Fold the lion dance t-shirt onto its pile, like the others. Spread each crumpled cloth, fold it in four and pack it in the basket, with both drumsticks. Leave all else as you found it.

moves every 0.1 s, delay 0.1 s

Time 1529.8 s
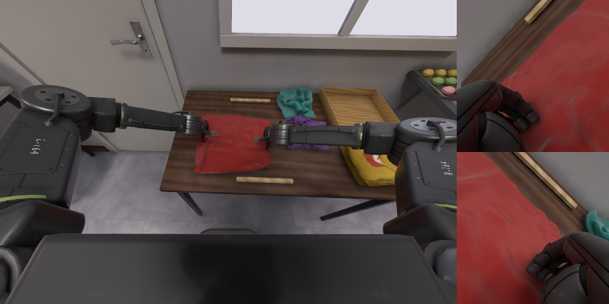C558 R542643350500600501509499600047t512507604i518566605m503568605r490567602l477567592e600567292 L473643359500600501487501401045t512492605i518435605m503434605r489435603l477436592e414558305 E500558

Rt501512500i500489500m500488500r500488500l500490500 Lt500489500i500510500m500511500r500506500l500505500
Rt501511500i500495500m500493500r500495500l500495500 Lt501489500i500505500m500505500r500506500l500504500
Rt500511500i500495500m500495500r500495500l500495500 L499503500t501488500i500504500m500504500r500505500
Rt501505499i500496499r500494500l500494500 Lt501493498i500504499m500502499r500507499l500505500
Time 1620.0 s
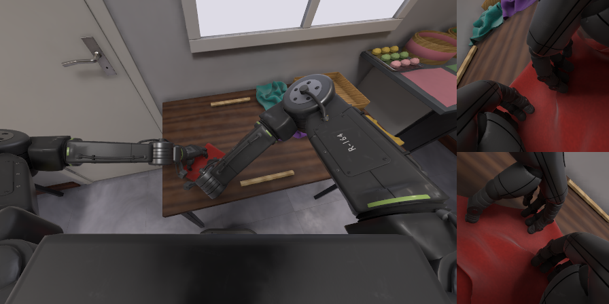C558 R484643310500600500496500600071t514498604i518579604m503582604r490577602l477576591e543557311 L468642323500600501431500427070t513502603i517420605m504418603r489423602l478425591e388565284 E500558

Rt500520500i500489500m500493501 L499501498t500482502i500510501m500507502
R501502498t500518500m500494501r500498500l500499500 L499502498t501475500i500513501m500510501
Rt500512499i500494500m500494500r500496500l500496500 Lt501476499i500512500m500508501r500502500
R501502499t500506499i500496500m500494500r500493500l500493500 Lt501485499i500507500m500506500r500504500l500503500
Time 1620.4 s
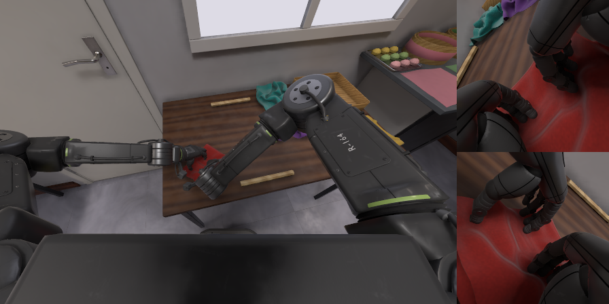C558 R484642309500600500496500600048t513512605i517569605m503576605r490573602l477574592e543557311 L468642322500600501431501427054t513493605i517428606m504423605r489427602l477426592e388565284 E500558

Ri500496500m500494500r500492500l500493500 L499503499t500493499i500507499m500508500r500509500l500509500
Rt500501500m500495500r500493500l500494500 Li500506499m500508500r500511500l500510500
R501501498t500499500 L499502498t500501500l500508500
Rm500497500r500497500l500497500 Lm500505500r500506500l500505500
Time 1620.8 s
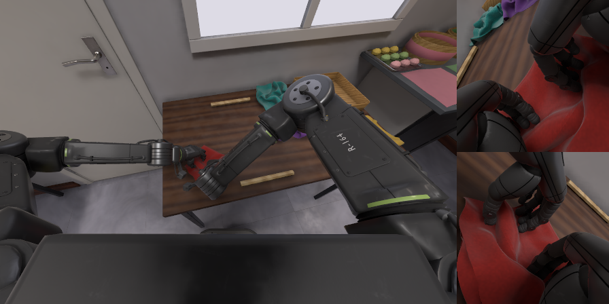C558 R484642309500600501496499600039t513516604i518566605m503571605r490564602l477566592e543557311 L468642322500600501431501428033t513479604i518435605m504431605r489435602l477434592e388565283 E500558

R501502498 L499502498l500504500
R501502497m500498500r500498500 Lt500502500r500503500
Rl500499500 Ll500502500
R501501497t500498501 L499502498t499503500
